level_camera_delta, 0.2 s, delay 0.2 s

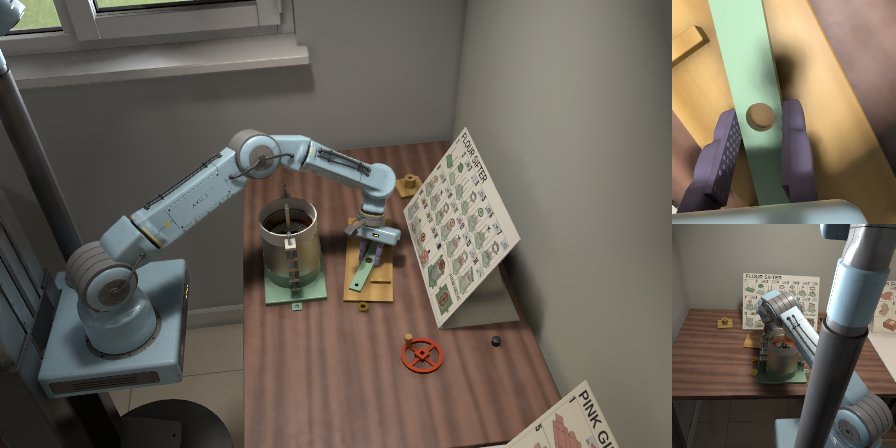R 31 1125 1133, -19 90 -40, -92 -2 38, 30. Camera 1153, -2 67 75, 100 4 0

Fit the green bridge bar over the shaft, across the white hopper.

R500489500500500500471
